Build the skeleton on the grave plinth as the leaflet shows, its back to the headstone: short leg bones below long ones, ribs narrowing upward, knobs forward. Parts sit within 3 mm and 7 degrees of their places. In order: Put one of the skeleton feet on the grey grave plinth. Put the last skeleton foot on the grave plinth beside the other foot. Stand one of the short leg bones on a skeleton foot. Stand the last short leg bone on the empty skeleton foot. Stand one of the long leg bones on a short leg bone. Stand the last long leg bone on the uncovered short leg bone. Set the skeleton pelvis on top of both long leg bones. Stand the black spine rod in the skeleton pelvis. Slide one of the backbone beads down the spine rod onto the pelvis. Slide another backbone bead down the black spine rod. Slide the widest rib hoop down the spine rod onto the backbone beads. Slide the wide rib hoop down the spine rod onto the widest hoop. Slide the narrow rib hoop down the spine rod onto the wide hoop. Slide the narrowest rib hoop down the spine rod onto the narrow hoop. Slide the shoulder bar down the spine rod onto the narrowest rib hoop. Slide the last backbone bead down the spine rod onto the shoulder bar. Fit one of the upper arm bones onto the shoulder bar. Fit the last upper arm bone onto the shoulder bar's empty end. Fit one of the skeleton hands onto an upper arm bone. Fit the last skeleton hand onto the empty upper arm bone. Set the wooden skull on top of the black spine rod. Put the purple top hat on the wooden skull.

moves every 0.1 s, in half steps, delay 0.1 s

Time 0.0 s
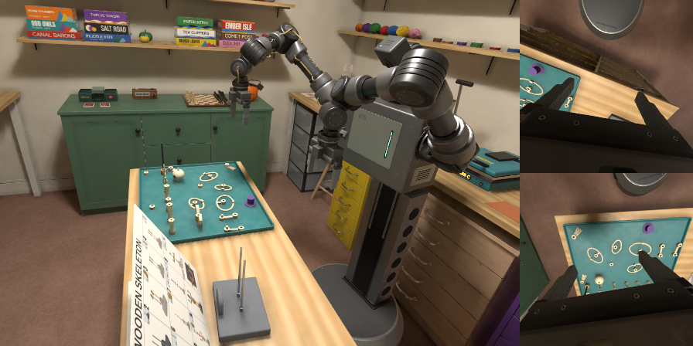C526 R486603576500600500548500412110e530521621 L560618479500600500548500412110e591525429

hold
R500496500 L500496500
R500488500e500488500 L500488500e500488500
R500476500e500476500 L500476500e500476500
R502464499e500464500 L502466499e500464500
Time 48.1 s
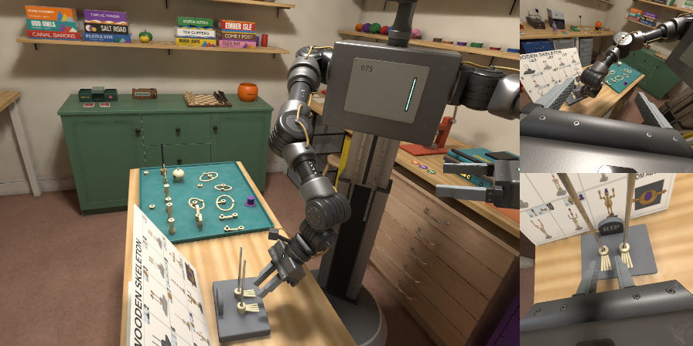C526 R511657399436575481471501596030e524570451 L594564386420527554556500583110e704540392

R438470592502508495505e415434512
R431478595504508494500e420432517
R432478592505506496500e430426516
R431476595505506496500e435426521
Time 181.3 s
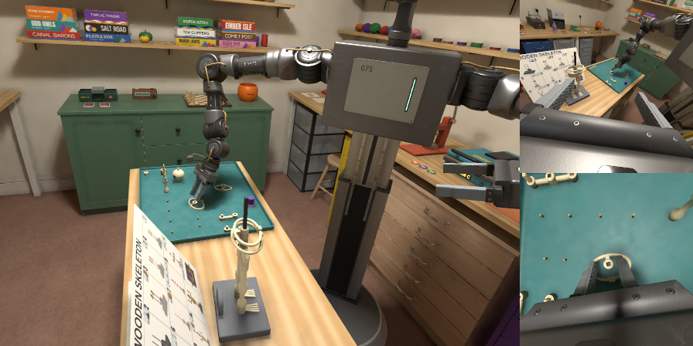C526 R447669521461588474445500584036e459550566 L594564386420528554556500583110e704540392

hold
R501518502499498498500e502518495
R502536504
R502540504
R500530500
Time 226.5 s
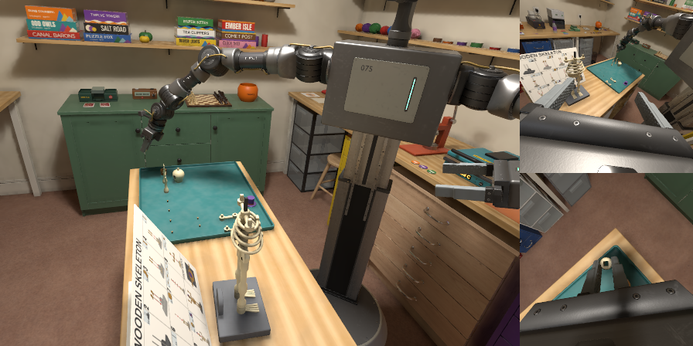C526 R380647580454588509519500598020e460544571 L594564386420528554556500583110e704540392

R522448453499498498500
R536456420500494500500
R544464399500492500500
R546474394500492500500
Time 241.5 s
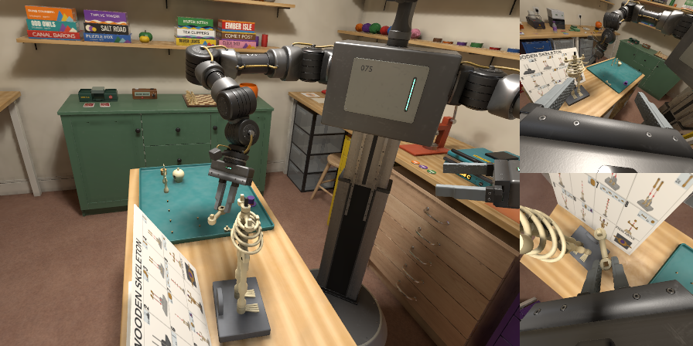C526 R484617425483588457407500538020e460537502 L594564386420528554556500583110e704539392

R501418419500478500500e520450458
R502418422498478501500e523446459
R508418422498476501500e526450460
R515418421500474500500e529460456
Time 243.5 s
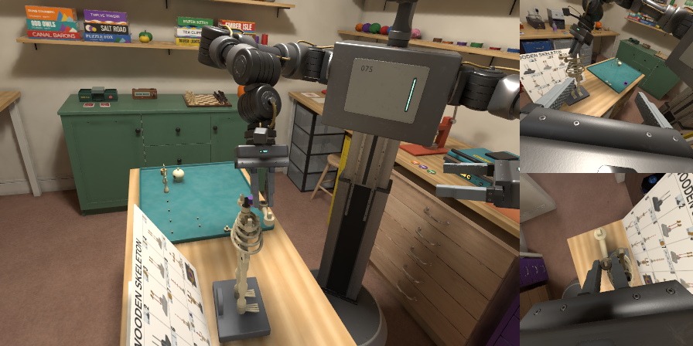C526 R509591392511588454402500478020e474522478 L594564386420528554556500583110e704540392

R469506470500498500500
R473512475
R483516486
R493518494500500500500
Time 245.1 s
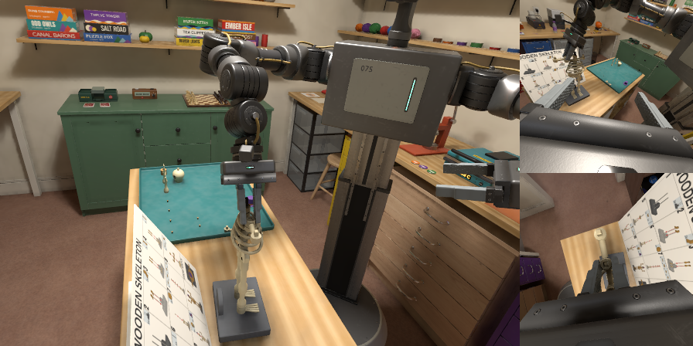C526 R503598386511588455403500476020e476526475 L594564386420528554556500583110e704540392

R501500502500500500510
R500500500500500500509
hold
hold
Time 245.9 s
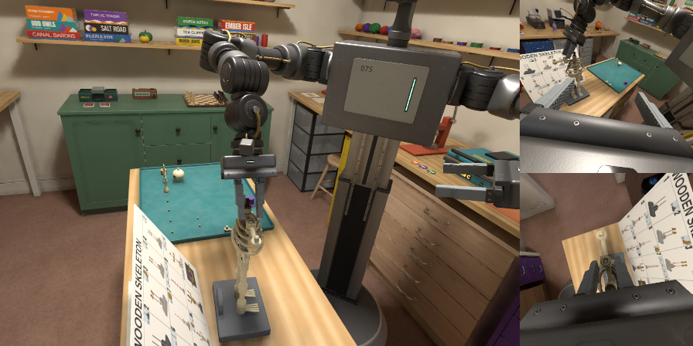C526 R503594387511589455403500476029e476524476 L594564386420528554556500583110e704540392

R455440562517504503500
R444464585521504504500e480454542
R445498597522504505500
R457528603520504504500
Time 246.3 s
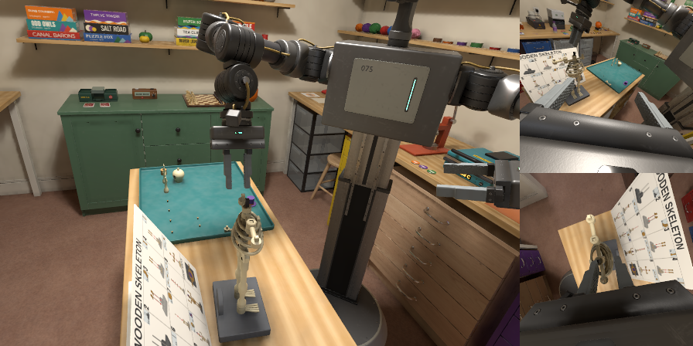C526 R494584400508593465402500479029e473515482 L594564386420527554556500583110e704540392

R470552604519502503489
R480566601517502503500
R486570596514502502500
R489572593512502503500
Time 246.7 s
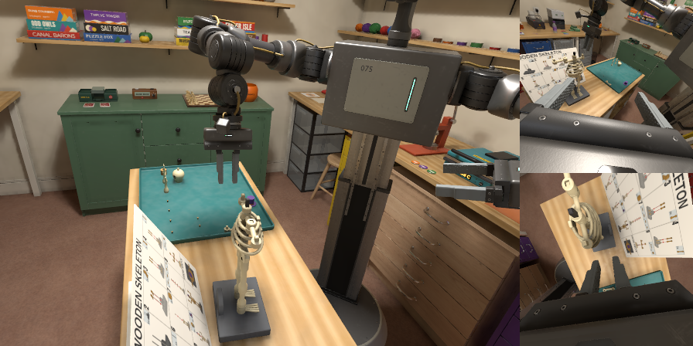C526 R488594421505597476402500481018e465517493 L594564386420528554556500583110e704539392

R492576594514502502500
R495578592512502501500
R496576588512502501500e480532542
R496578588512500501500
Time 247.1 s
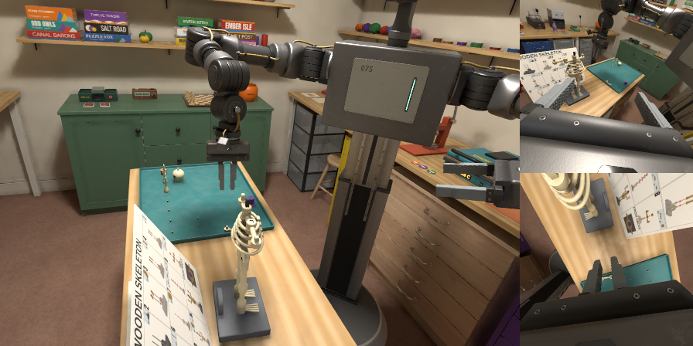C526 R486610440503599484402500482018e460525503 L594564386420527554556500583110e704539392

R497578587510500502500
R497578587510502502500
R496578588510502502500
R495578586509502500500
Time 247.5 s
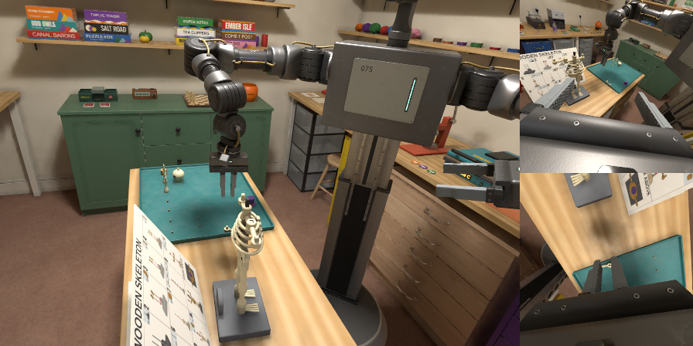C526 R485626458501600491401500483018e456533511 L594564386420528554556500583110e704540392

R497580585509500500500
R498584578509502500500
R497590567509502500500e500544520
R499600551507500501500e504548505
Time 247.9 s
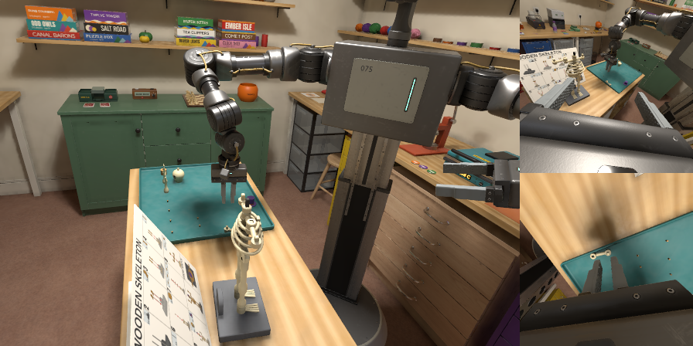C526 R485644475501600498401501484018e455543519 L594564386420528554556500583110e704540392

R499596531
R500586515
R498562505
R499538503
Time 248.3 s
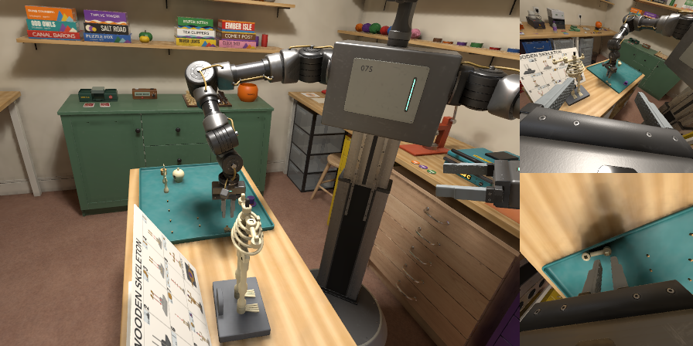C526 R485663481500600501401500484018e456553519 L594564386420528554556500583110e704539392

R500518500
R502510499
hold
R500502500
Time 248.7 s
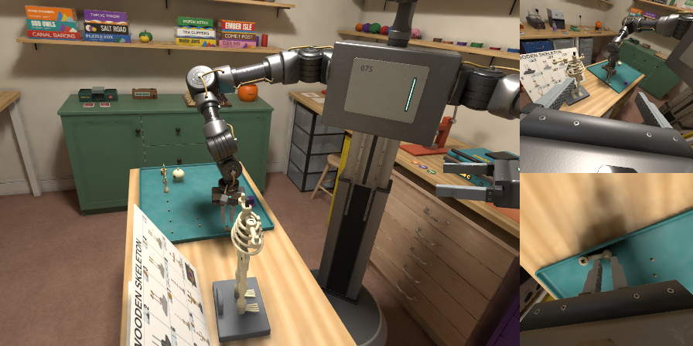C526 R485667481500600500401500484018e457556518 L594564386420528554556500583110e704539392

hold
hold
hold
R501518502500498500505
R499536503500494500500
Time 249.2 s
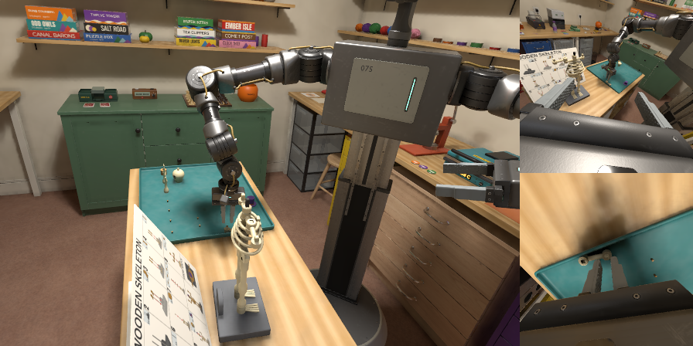C526 R484667481500600500401500483018e457557519 L594564386420528554556500583110e704539392

R499538503
R500528500
R501516502
hold
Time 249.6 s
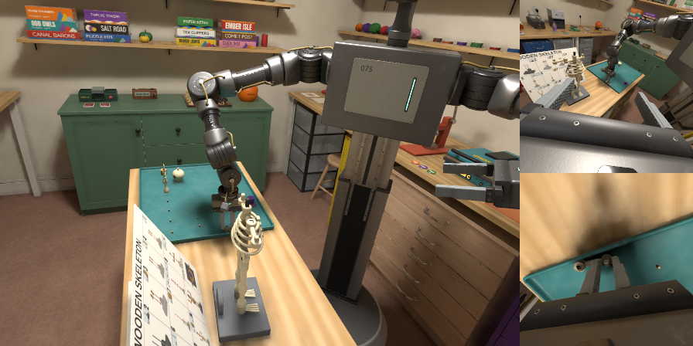C526 R484674481500600500402501481023e458561517 L594564386420528554556500583110e704539392

hold
R500498500498500501478
R500500500
hold
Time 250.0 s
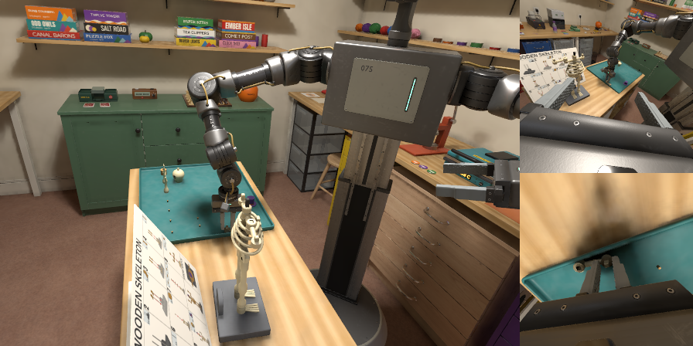C526 R484674481500600500402500481023e459561517 L594564386420528554556500583110e704539392

hold
hold
hold
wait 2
R500476500
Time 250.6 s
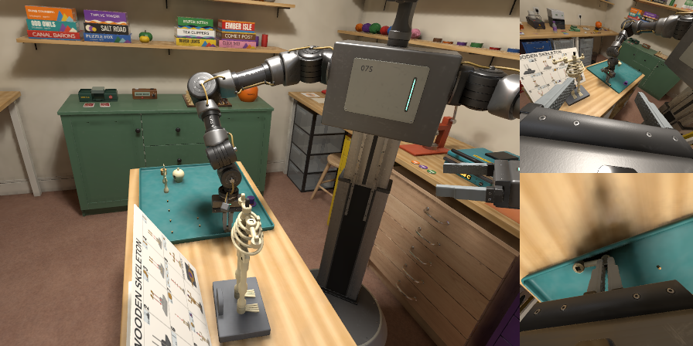C526 R484675481500600500402500481007e459561518 L594564386420528554556500583110e704539392

R501450497500504500500
R505428482500514500500e490454493
R509418467502526499500e495454478
R511416456502534499500
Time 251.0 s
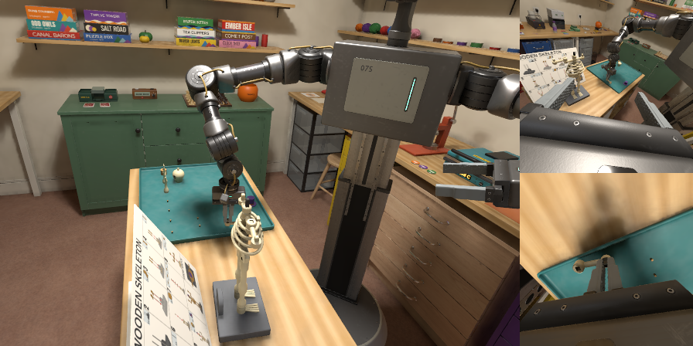C526 R485664479500600499401500487007e457556518 L594564386420528554556500583110e704539392

R513420450502538499500
R512424449501540502500
R513426450501540502500
R514426452502540499500
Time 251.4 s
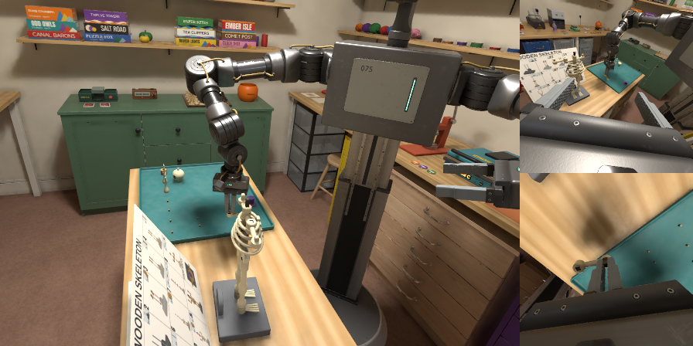C526 R487647469499600500401500515007e457548513 L594564386420528554556500583110e704540392

R513426450502540499500
R511426451500540500500
R513426450500538500500e511442462
R513424450500540500500e516430458 Le500496500
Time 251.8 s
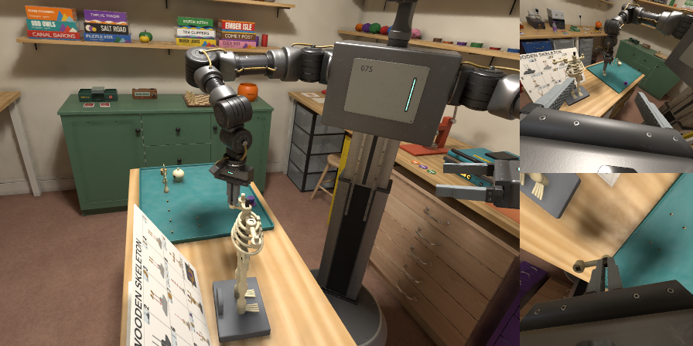C526 R490632459500600500409500542007e458540505 L594564386420528554556500583110e704540392

R513422450500540500500e521426455
R513424450500540500500e522430461
R513424450500540500500e528422461
R511426451502540499500e528430465
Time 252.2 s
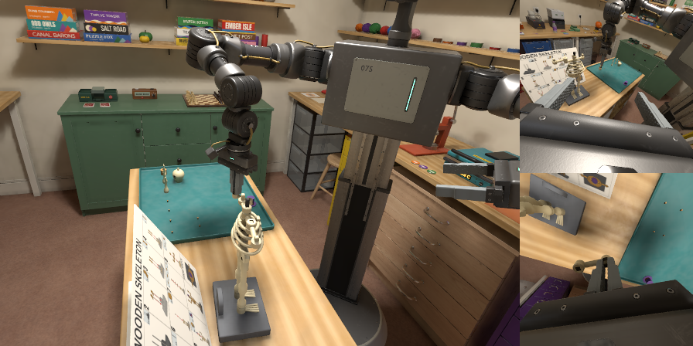C526 R492616449500600500425500566007e462525497 L594564386420528554556500583110e704539392

R512426453502538499500e532434468
R511424451500538500500e533434472
R511424451500540500500e534440474
R513424450500540500500e537440475
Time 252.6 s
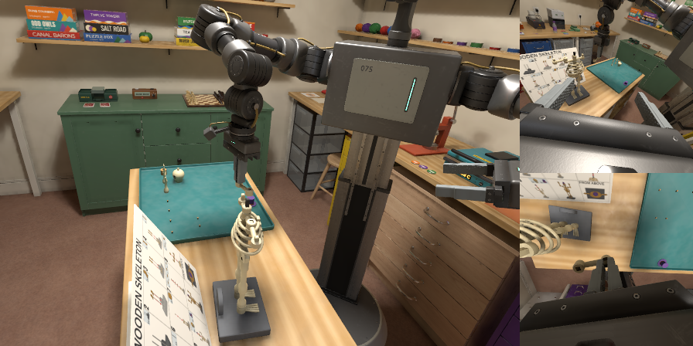C526 R495600439500600500447500585007e468511490 L594564386420528554556500583110e704539392

R514430452500538500500e540444473
R511442456500534500500
R509460465500530500500
R505488478500520500500
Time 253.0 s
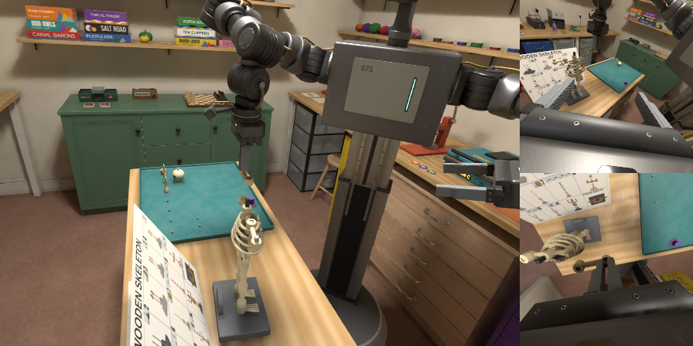C526 R497587429500600500471500596007e476500485 L594564386420527554556500583110e704539392

R501510488500510500500
R500516496
R499508498
hold
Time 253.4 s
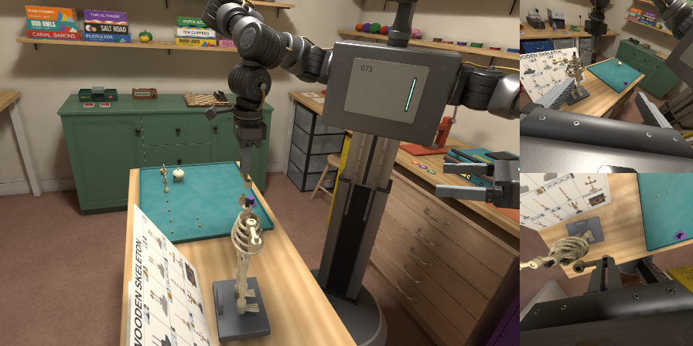C526 R497588427500600501478500597007e478501482 L594564386420528554556500583110e704539392

R502502499
R500502500500502500500
R500500500
hold
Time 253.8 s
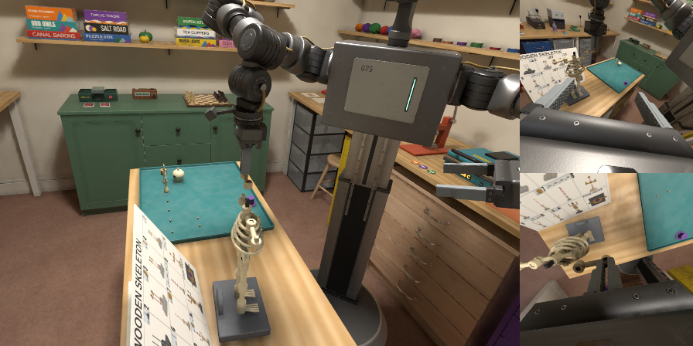C526 R498588427500600500478500598007e478501482 L594564386420527554556500583110e704539392

hold
hold
R492502488498500501500
R486504478498502501500
R486512480
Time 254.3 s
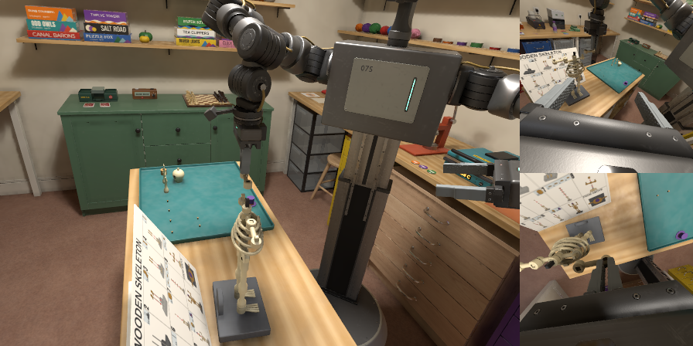C526 R497588426500600500478500598007e478501481 L594564386420528554556500583110e704539392

R492518488
R496518495
R500514500
R501512502
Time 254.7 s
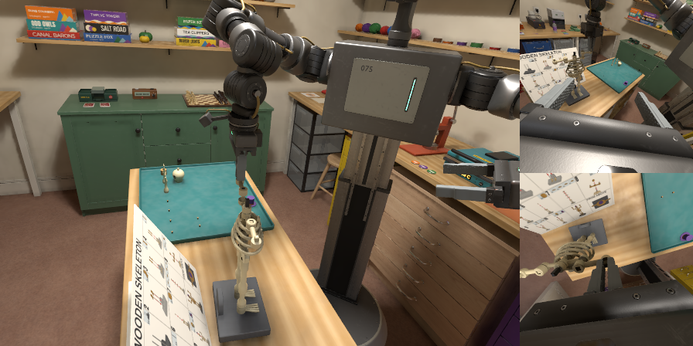C526 R495591423500600500479500598007e479504479 L594564386420528554556499583110e704539392

R501512502
hold
hold
R499502498
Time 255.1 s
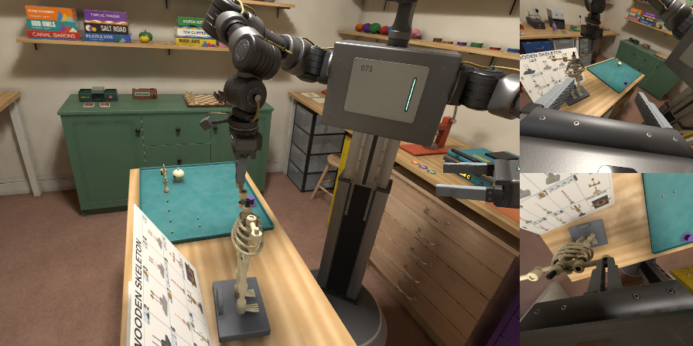C526 R495593423500600500479500598007e478505479 L594564386420528554556500583110e704539392

hold
hold
hold
R498504505
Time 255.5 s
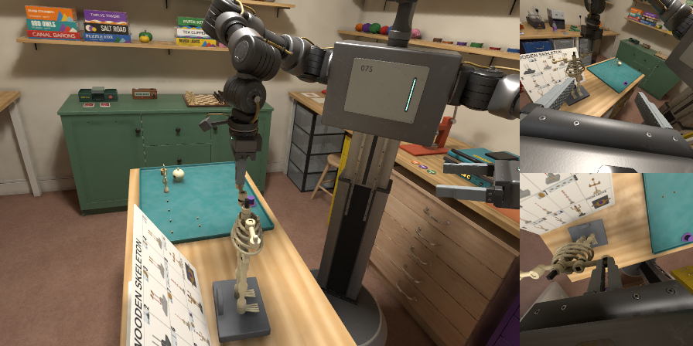C526 R495594423500600500479500598007e478505479 L594564386420528554556500583110e704539392

R497510508500498500500
R497512508
R495510504
hold
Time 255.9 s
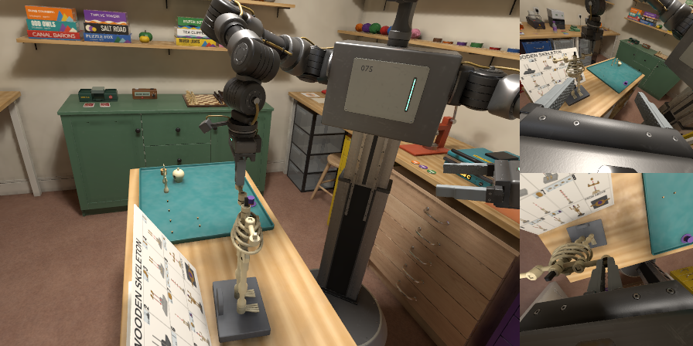C526 R495595424500600500478500598007e478506480 L594564386420528554556500583110e704539392

hold
hold
R501500502500500500510
R501500502500500500508
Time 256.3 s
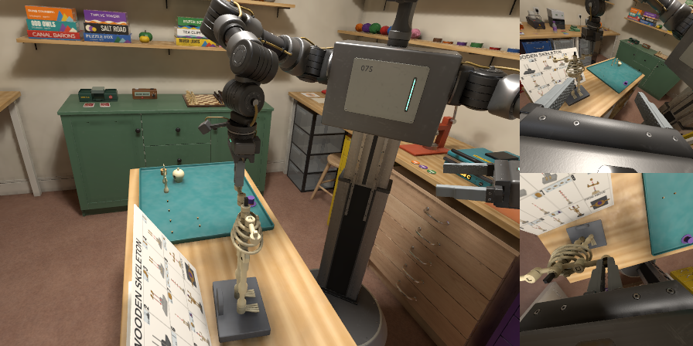C526 R494596424500600500478500598007e477506480 L594564386420528554556500583110e704539392

hold
hold
R500488500
R501466502
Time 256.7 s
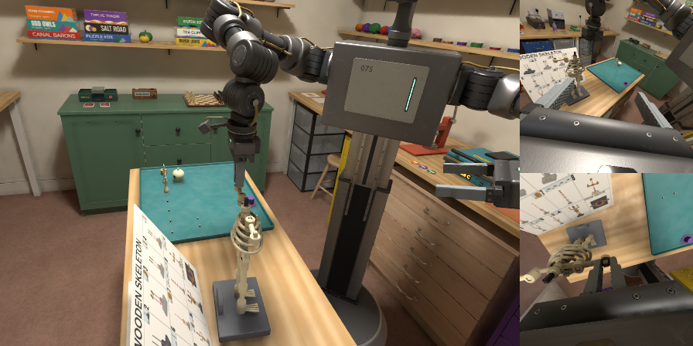C526 R494596424500600500478500598015e477506480 L594564386420528554556500583110e704539392

R487464519500492500500
R465482549499482503500e472480550
R450510573499472503500e456494568
R442528585499468503500e450508578
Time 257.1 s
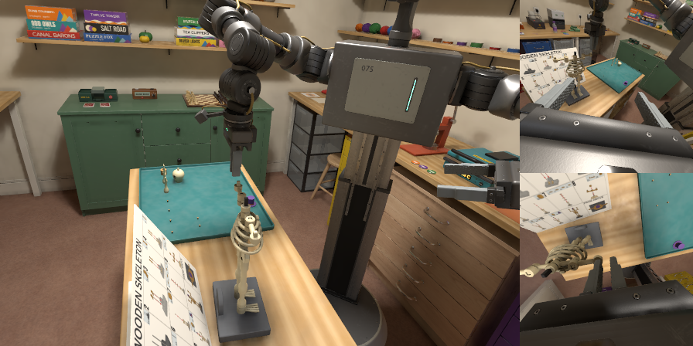C526 R490591430499600499470500595015e475503485 L594564386420527554556500583110e704539392

R438540587499466503500e450520580
R439542584499466503500e454522582
R442542585499466503507
R444540585499468503500
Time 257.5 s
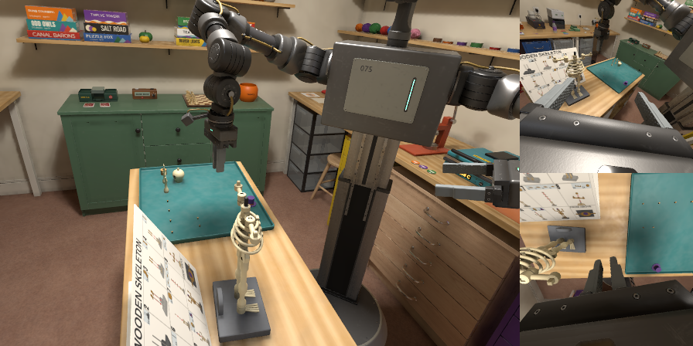C526 R478599448497600498448501585015e465506502 L594564386420528554556500583110e704539392

R444540585497468503500
R442542585497466503500e466548599
R440542586497466503500e472550603
R440542586499468503500e479550604
